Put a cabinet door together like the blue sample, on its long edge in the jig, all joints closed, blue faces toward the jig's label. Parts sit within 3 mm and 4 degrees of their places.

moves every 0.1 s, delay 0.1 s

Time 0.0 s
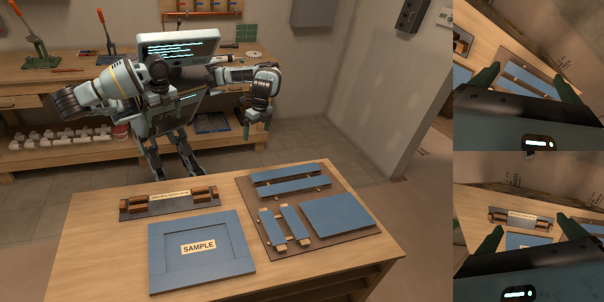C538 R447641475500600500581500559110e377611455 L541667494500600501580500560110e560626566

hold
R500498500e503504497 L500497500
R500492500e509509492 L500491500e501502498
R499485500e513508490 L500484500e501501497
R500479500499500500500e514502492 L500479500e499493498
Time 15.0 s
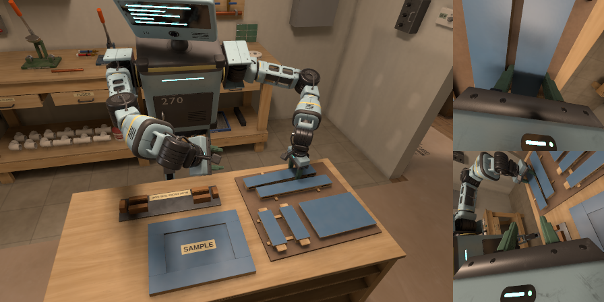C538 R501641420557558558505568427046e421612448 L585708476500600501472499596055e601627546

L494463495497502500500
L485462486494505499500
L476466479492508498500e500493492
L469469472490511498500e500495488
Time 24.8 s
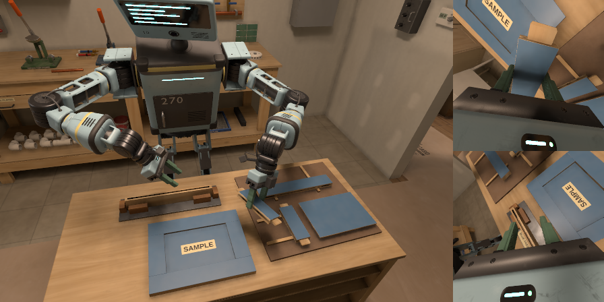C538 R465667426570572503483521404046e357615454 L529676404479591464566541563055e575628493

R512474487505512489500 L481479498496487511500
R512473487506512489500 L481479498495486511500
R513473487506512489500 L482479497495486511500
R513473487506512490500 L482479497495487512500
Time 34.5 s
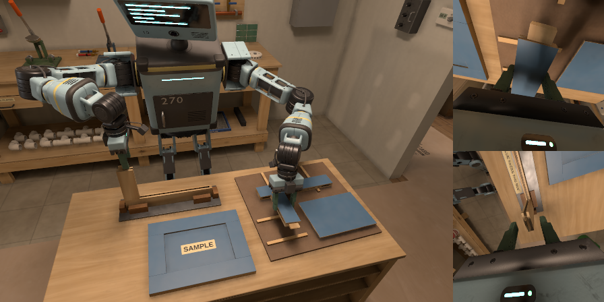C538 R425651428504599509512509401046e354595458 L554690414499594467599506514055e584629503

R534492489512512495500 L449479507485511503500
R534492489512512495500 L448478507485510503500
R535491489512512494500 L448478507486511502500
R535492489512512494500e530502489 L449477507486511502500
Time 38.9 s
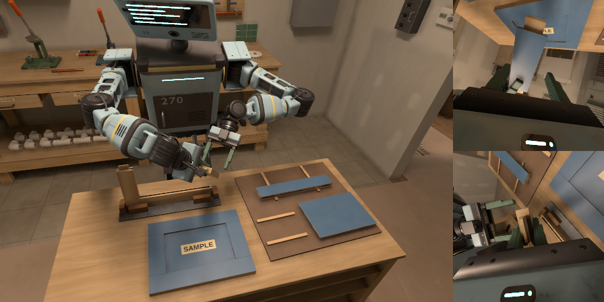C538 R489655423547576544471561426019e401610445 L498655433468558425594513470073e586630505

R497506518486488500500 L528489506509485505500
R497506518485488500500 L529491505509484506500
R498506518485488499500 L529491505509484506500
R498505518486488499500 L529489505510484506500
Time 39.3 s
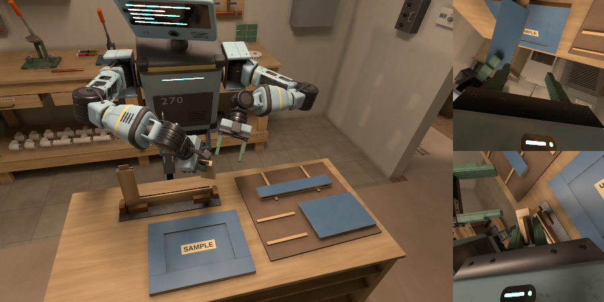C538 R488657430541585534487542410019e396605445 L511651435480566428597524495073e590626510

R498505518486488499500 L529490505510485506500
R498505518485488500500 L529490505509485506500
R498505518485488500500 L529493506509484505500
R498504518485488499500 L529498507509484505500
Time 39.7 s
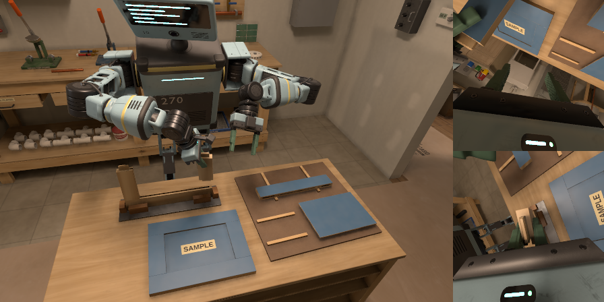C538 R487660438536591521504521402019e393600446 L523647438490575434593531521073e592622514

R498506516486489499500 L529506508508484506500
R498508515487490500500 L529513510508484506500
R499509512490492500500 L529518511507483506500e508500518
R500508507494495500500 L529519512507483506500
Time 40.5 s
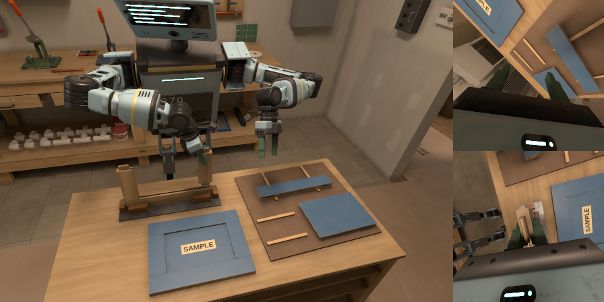C538 R487665446534594508521500402019e392597446 L549660447504588452563535569073e599623529

L529519512507483506500
L528519512507484506500
L528520511508484505500
L528522509508484505500
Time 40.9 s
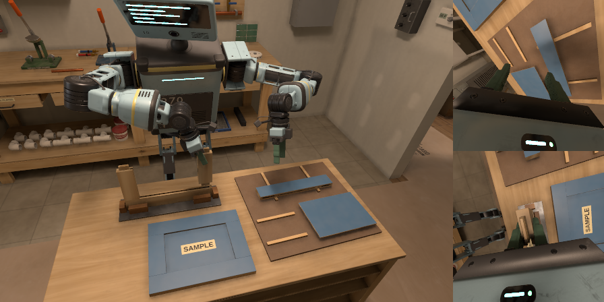C538 R487665446534594507521500402019e392597446 L562669452507593464540531586073e600624536

L528523508508483505500
L528524508508483505500
L528524507509484505500
L528524507509484505500
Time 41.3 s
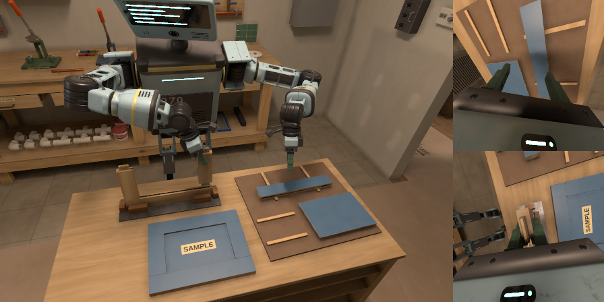C538 R487665446534594507521500402019e392597446 L574679455507597478515521597073e600625538

L527523507508484505500
L527523507508484505500
L527523506509484505500
L526523506509484504500e499501495
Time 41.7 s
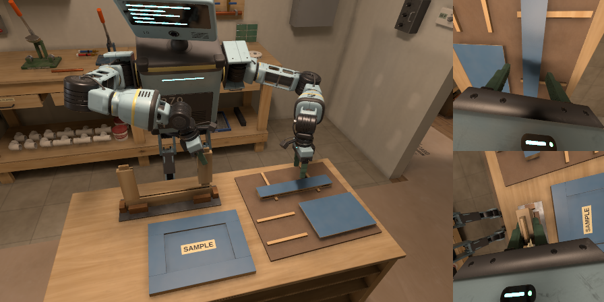C538 R487665446534594507521500402019e392597446 L586689458503600492490508599073e600628537

Re500496501 L522519505507487503500e499501495
L515512504504491503500
L508507503502495502500
L504503501501498500500
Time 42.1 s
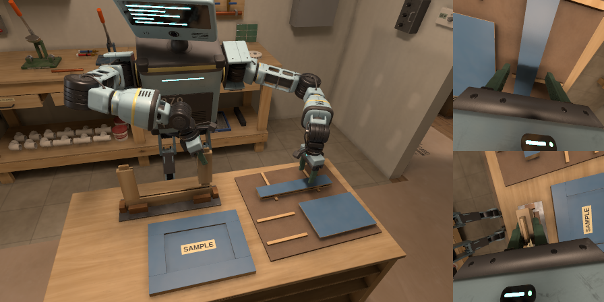C538 R487665446534594508521500402019e392596447 L593695460500600500475500597073e600628535

hold
hold
hold
R499500500 L500502500
R499502499 L500506500
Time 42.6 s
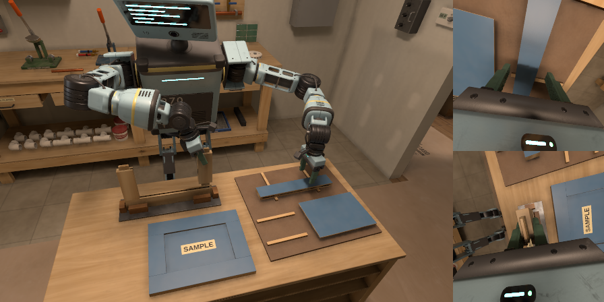C538 R487665446534594508521500402019e392596447 L593696460500600501474500597073e599628535

R499505499 L499512500
R500508499 L499516499
R500511500 L499519499
R500512500 L499520500
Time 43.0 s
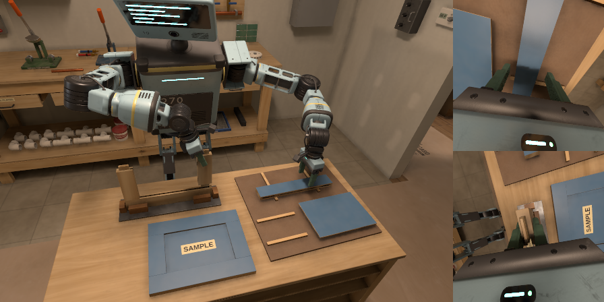C538 R486667445534594507521500402019e392598446 L593701459500600501474500597073e599631534

R499512500 L500520500
R500510500500500499500 L501518500500499500500
R500507500 L500514500
R500505500 L500508500500500500500
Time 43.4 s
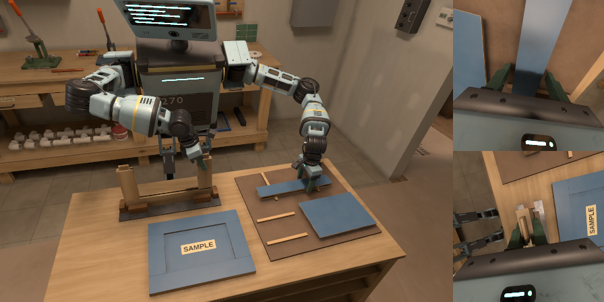C538 R486672446535593508521500402019e393601446 L593709459500600501474499596073e598633533

L500504500
hold
hold
hold
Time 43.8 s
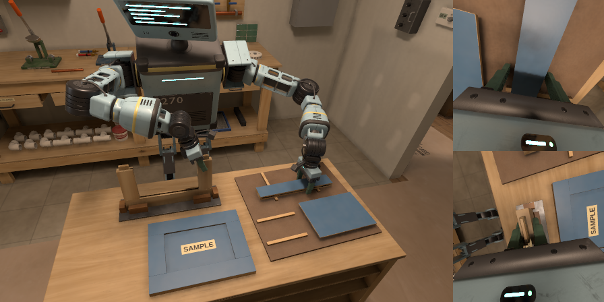C538 R486673446535593508521500402019e393601446 L593711459500600501474499597073e598634533

R500502500500500500527 L500499500500500500460
L500499500500500500460
L500500500500500500460
L500500500500500500460
L500500500500500500490
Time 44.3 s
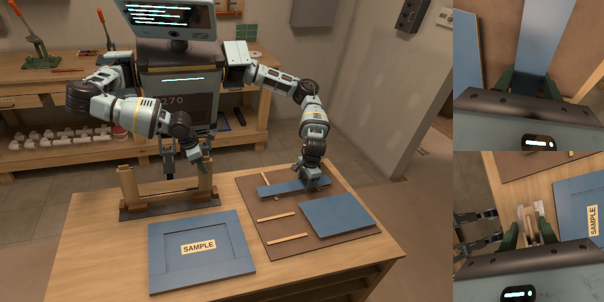C538 R486673446535593508521500402046e393601446 L593711460500600501474499597055e598634533

L500500500500500500490
R500495500 L500496500500500500490
R500488500 L500490500
R499476500 L499479499
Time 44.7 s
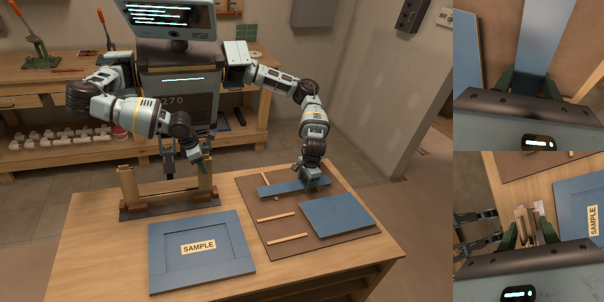C538 R486672446535593508521500402046e392600446 L593710460500600501474499597055e598633533

R499463500 L497469499500499501500
R500456500501502499500 L491463498500496504500
R501457501502505498500e494479506 L484464496500492507500
R501462500504509496500e490482506 L477468493500490510500
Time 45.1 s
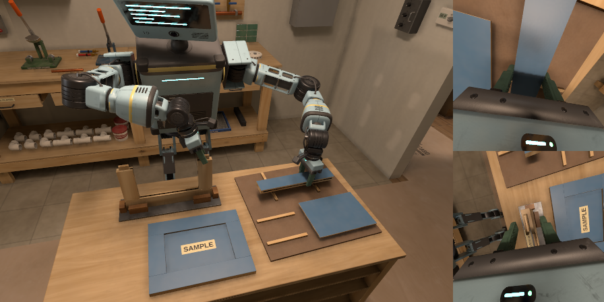C538 R486656445536593508519501402046e390592448 L591697459497600501470498595055e599629534

R501467499505513494500 L472471491499488512500
R501470499506515493500 L469473491499487512500
R501471500506515493500 L469474491500487512500
R502470499506515493500 L470473491500487513500
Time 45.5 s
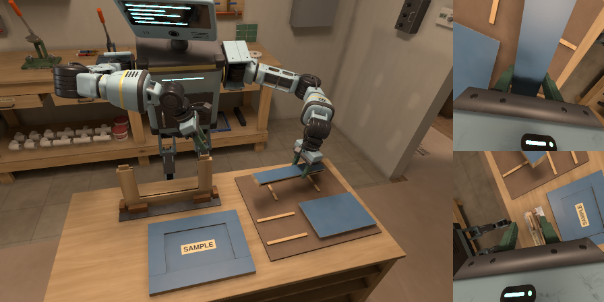C538 R487641445546589506500507400046e384587450 L578684455480598498453492588055e599628532

R502472499506516493500 L470472491499487513500
R501471498506516493500 L470472490499487513500
R501471499506515493500 L470473490499487513500
R501472498506515493500e490485509 L470473490499487513500e500495498
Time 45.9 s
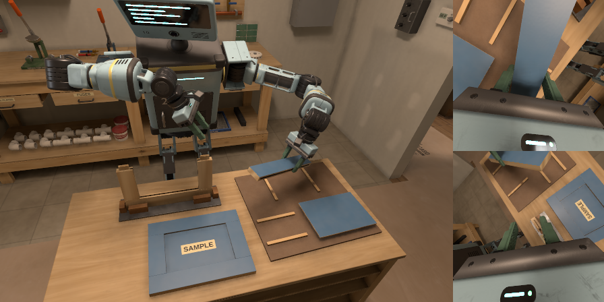C538 R487628444556583502478517404046e379582453 L565672451463593492439482577055e599627531

R501472498506516493500 L471472490499487513500e500495497
R502472498506516493500 L471471490499487513500e500496498
R503474497506516493500 L471472490500487512500
R508478495506516493500 L471472490499487512500
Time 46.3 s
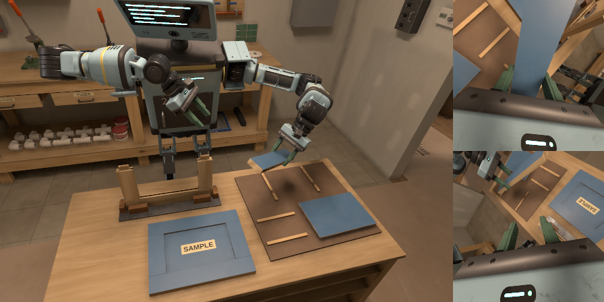C538 R488616443564577495458529414046e376575457 L552660447449584482429470563055e599625530

R514484493506515492500 L471472490499486513500
R520488491506515492500 L472472490499486513500
R524491489506516493500 L472471489499487513500
R526493488506516493500 L472471489499487513500
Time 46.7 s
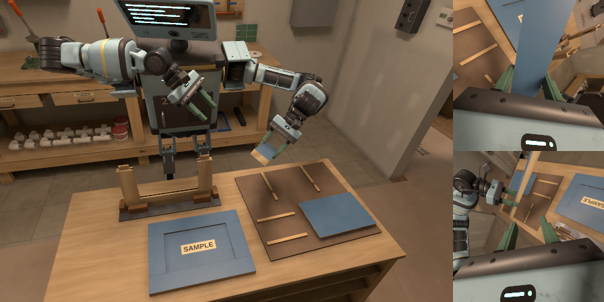C538 R495609440570570486444542429046e381571459 L539648442440574470423457548055e598624529

R526494488506516493500 L473472490499487512500
R527500488505513494500 L473472490499487512500
R529508488503510495500 L474472490499488512500
R531517488502506497500 L478477492499490510500
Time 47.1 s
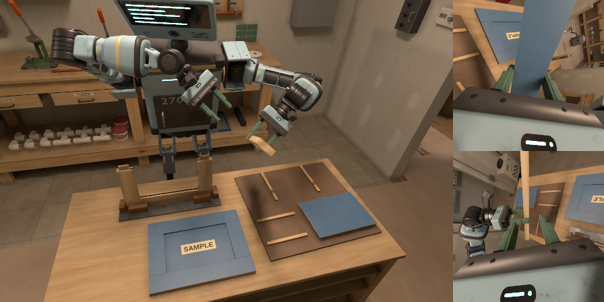C538 R507609434573565476435553446046e392567460 L527636438434562457425443532055e598623527

R532523488501503498500 L485484494499493507500
R530525489 L492491497500496504500
R528524490e530511497 L497496499
R522519492 Le501497501
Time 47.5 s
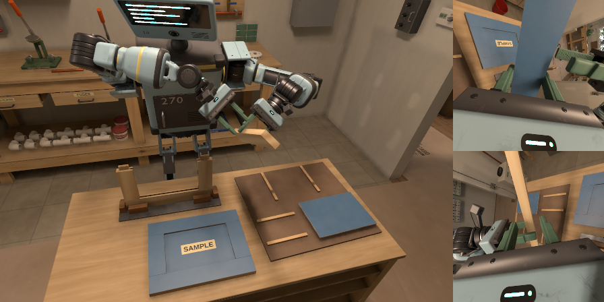C538 R520618429573563474434556449046e406572458 L521630436434556451427436525055e597623525

R515513495 L500500500499500500500
R508506497 L500499500
R503503499
hold
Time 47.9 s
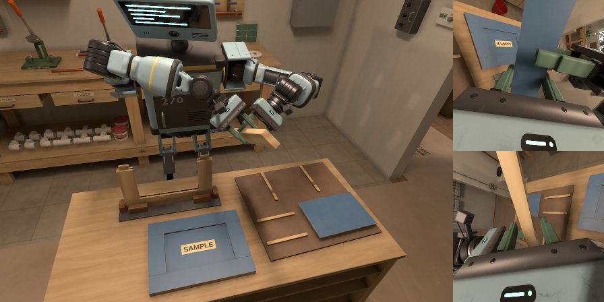C538 R526624427573563474434555449046e411574457 L521630436434556450427436526055e597622525

hold
R500500501500500500460
R500500500500500500460
R500500500500500500460
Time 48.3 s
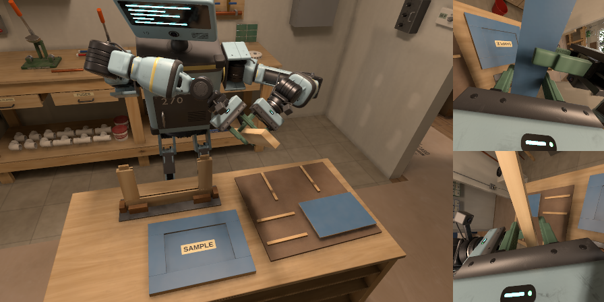C538 R526624427573563474434555449027e411574457 L521630436434556450427436526055e597622525

hold
hold
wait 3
L500500500500500500540
L501500500500500500540
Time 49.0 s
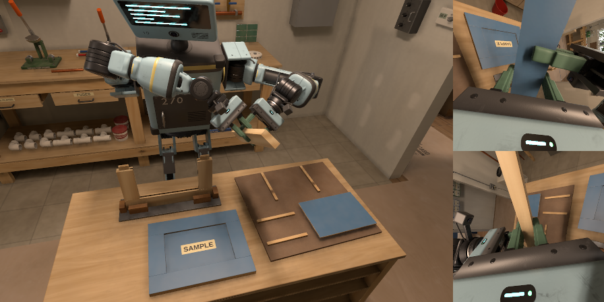C538 R526624427573563474434556449019e411574457 L521630436434556450427436526055e597622525

L501500501500500500540
L500500501500500500535
hold
hold
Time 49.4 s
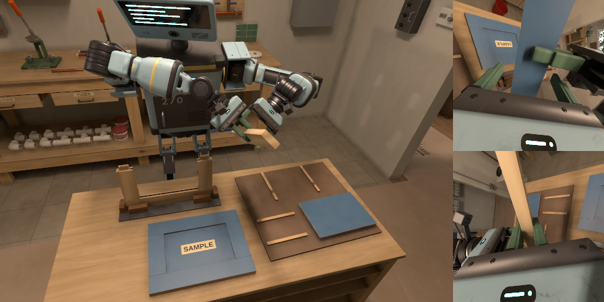C538 R526624427573563474434555449019e411574457 L522630436434556450427436526110e597622525

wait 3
L501499500
R499499500 L504497503
R498500500500500501500 L508493507
R490501500500498502500 L517491511500498501500
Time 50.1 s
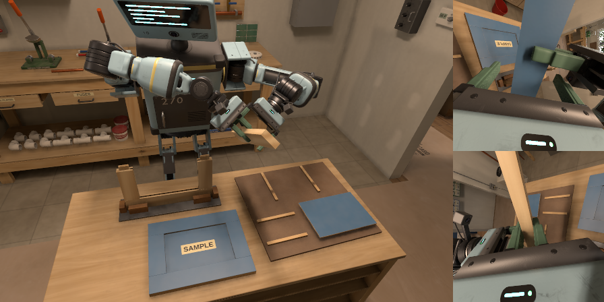C538 R526624427573563474434555449019e411574457 L523629437434556450427436526110e598622527

R479502498499496504500 L529490513500496502500
R466504496499494507500 L539494513499492504500
R455507496499493509500 L546501511499488507500
R448508495499492510500 L550506509499486508500
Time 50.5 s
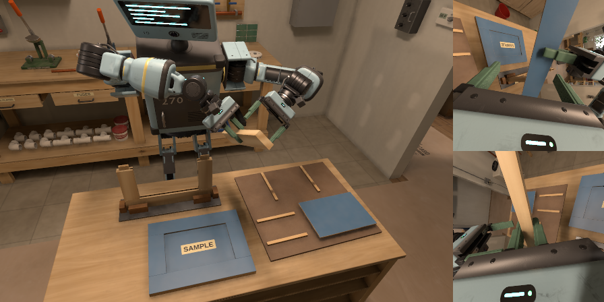C538 R515625426569569478433549444019e400576454 L537626442436552444428433519110e602620543

R446508495499491511500 L551508508498485509500
R446508495499491511500 L552509507498484509500
R446508495499491511500 L553510507499483509500
R446508495499491511500e465504504 L549512507499483508500
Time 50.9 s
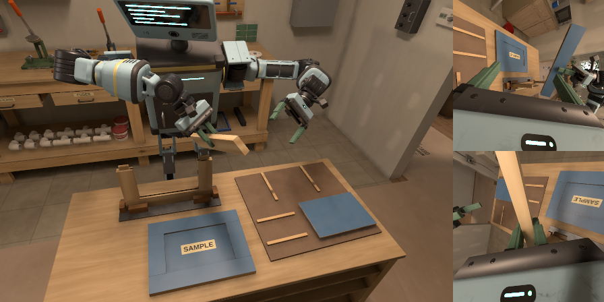C538 R494628424561578484434539436019e386579453 L556629444443544430434425507110e602617557

R446508495499492511500e468502506 L541515505499484508500
R445507494499492511500e469505506 L532518502500484508500
R445508494499491511500e471505507 L525522500500484508500
R445508494499491512500 L520525500500484508500
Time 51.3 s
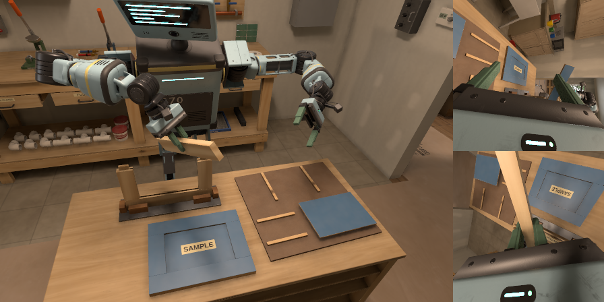C538 R468632422548587490438526426019e368582456 L576637446459536416446416490110e601612570

R445507494499492512500 L518525500500483508500
R451506494499493510500 L516523500500485507500
R460505495499494508500 L513519500500488506500
R466504496499495507500 L511516500500490505500
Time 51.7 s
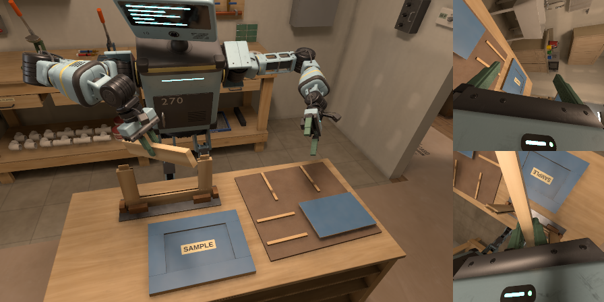C538 R448635420536593494443516419019e360584459 L583646446474533409458411480110e600611571

R469504497500495507500e488500507 L511515500501491504500
R472504497500495506500e490499507 L510514500500491504500
R474503496499496505500 L509513500500492504500
R474506497500496506500e494504503 L508515501501492504500e501494493
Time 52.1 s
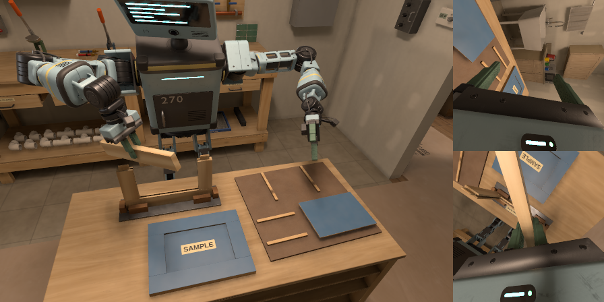C538 R432637418526597496449510414019e353585463 L588654446486532406469409474110e601610570

R474499497499496505500 L510510500500492503500e501493494
R464503496499495507500 L511522499499489506500e502506490
R453505494499493509500 L515531497498486507500
R447509494499492511500 L514544495498485509500
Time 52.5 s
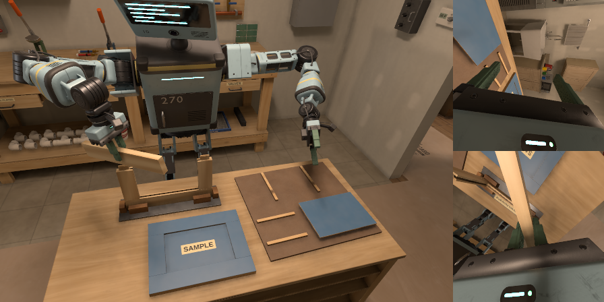C538 R418639417516599496455504411019e346587466 L592662445498530405480407471110e601612566

R447503493498492510500 L514543493496484508500
R448505494499492511500e484504512 L513549494496484509500
R451505494499492510500e486502512 L513547493496485508500
R462503495499494508500 L510537494497489506500
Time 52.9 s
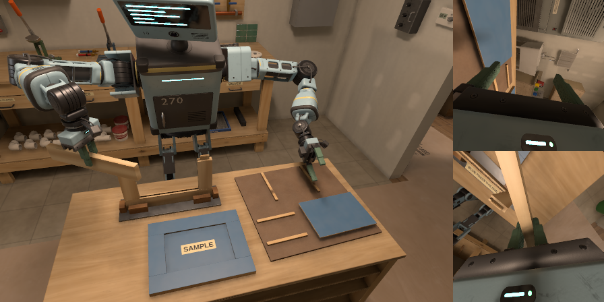C538 R395642415501600496467496406019e339589472 L599681442517526405499404473110e601631560

R474504497500496505500 L506526497498493504500
R487500498499498503500 L504511498499496502500
L501504500
hold
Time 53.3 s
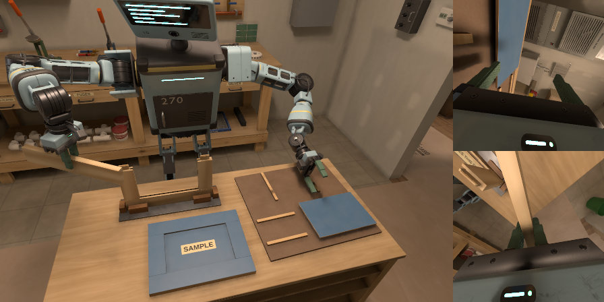C538 R385643413494600495472493404019e337591474 L601690441524525406507403476110e599638558

R501499500
hold
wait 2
R500498500
hold
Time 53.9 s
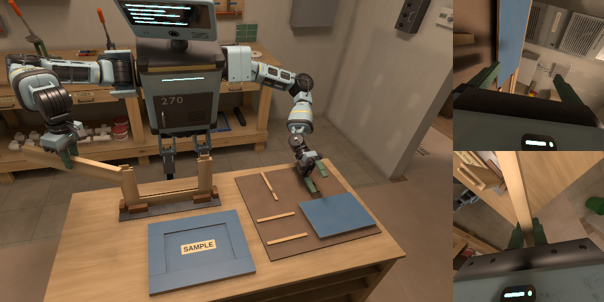C538 R385643413494600495472493404019e337591474 L601690441524525406507403476110e599638558

hold
hold
L500503499
L500506499
L501511498499500500500
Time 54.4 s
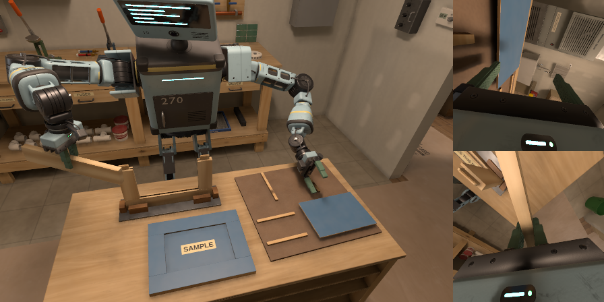C538 R385643413494600495472493404019e337591474 L601692441524525406506403476110e599639558

L501514497
L501513495
L502509493
L503505491
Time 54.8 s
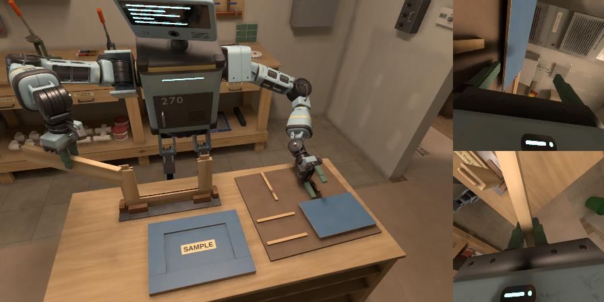C538 R385643413494600495472493404019e337591474 L602697439524524406507403477110e597644556

L503503489
L503501488
L503500488
L503499491
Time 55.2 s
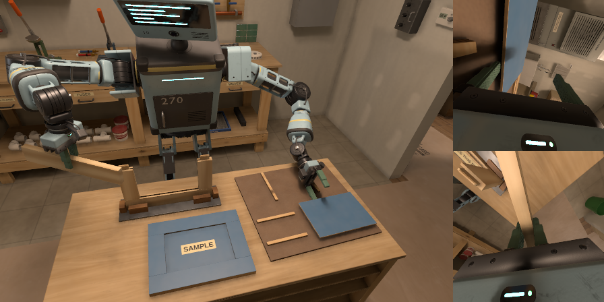C538 R385643413494600495472493404019e337591474 L603697433524524406506403477110e596648553

L502500495
L501500498
hold
hold
L500500500500499500460
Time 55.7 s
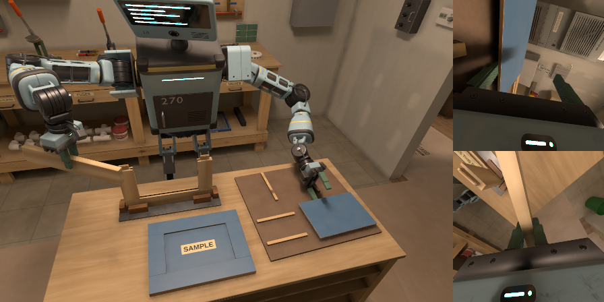C538 R385643413494600495472493404019e337591474 L603697432524524406507403477110e596649552

L500500500500499500460
L500500500500500500460
L500499500500500500460
L500500500500500500460
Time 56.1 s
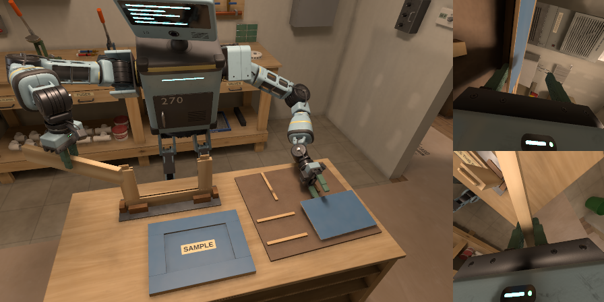C538 R385643413494600495472493404019e337591474 L603697432525524406507403476061e596649552

L500500500500500500460
L500500500500500500460
L500499500500500500468
hold
